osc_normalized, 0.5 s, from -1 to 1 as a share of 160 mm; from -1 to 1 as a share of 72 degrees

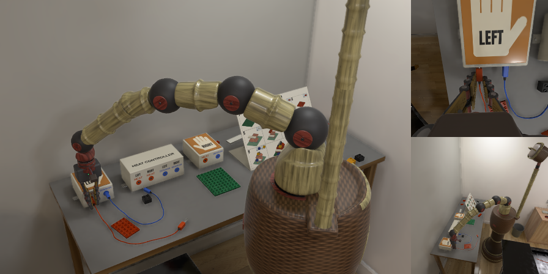R 804 -132 54, 0 0 -100, -77 -64 0, 15. Base. Camera 138 1182 1207, 14 -84 -52, -99 -16 0

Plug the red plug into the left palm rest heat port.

[0.057, -0.068, 0.011, -0.003, -0.003, 0.001, 1.00, -0.001, 0.001, 0.001]
